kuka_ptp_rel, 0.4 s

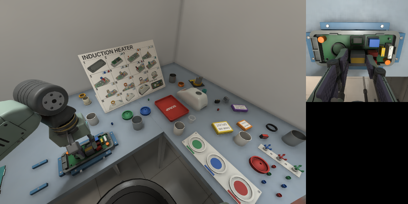R joints -99 103 66 136 64 97 124, 494 139 56, 0 0 -100, 26 -97 0, 34. Torso joints 582. Base. Camera 234 -27 467, 69 -24 -68, -32 -95 0

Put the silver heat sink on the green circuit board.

PTP_REL {A1 0.13, A2 0.30, A3 -0.57, A4 -0.39, A5 -0.57, A6 0.33, A7 0.02}
GRIP(33.7)
